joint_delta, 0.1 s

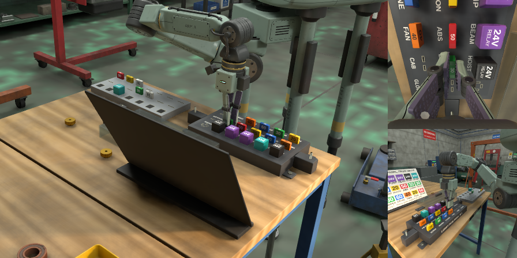R joints 26 111 -64 132 123 -93 0, 431 229 919, 0 0 -100, 93 37 0, 8. Torso joints 559. Base. Camera 1105 1175 1487, -45 -76 -47, -87 49 5

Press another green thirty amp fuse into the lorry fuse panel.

R500501501499501499499492 T501 B500500500
